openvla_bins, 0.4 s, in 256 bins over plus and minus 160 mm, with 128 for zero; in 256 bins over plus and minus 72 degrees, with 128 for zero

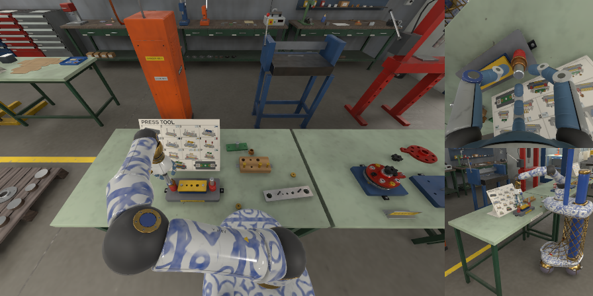R -249 136 684, 1 65 76, -48 -66 58, 38, tips 0 -28 146, 23 13 146, -23 14 146. Base. Head 0 50. Camera 1603, 0 -65 -76

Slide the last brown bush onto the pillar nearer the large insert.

163 79 103 129 129 130 70 128 128 128 128 128 128 128 128 128 128 128 128 128 128
